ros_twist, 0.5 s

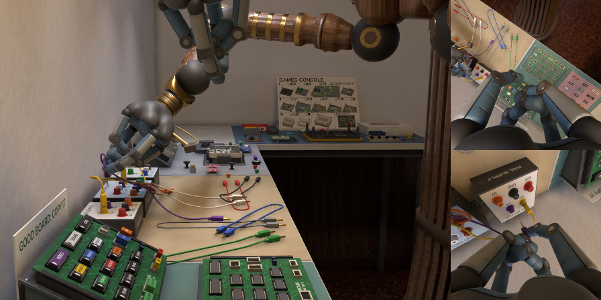R 762 50 140, 65 36 -67, 58 33 74, 0, tips 0 20 148, 13 2 175, 0 -24 108, -13 -2 176. L 540 366 363, -22 -30 -93, -96 26 14, 0, tips 0 -20 149, 20 0 179, 0 24 108, -20 0 179. Base. Camera 581 1174 383, -6 -98 -18, -100 6 0

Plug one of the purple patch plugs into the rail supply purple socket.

right_twist: {linear: {x: 0.003, y: 0.002, z: -0.048}, angular: {x: 0.01, y: -0.01, z: 0.01}}
right_gripper: {position: 0.000}
right_thumb: {thumb_x: 0.000, thumb_y: 0.000, thumb_z: 0.000}
right_index: {index_x: 0.000, index_y: 0.000, index_z: 0.000}
right_middle: {middle_x: 0.000, middle_y: 0.000, middle_z: 0.000}
right_ring: {ring_x: 0.000, ring_y: 0.000, ring_z: 0.000}
left_twist: {linear: {x: 0.000, y: 0.001, z: 0.000}, angular: {x: 0.00, y: 0.00, z: 0.00}}
left_gripper: {position: 0.000}
left_thumb: {thumb_x: 0.000, thumb_y: 0.001, thumb_z: 0.002}
left_index: {index_x: 0.000, index_y: 0.000, index_z: 0.000}
left_middle: {middle_x: 0.000, middle_y: 0.000, middle_z: 0.000}
left_ring: {ring_x: 0.000, ring_y: 0.000, ring_z: 0.000}
cmd_vel: {linear: {x: 0.000, y: 0.000}, angular: {z: 0.000}}
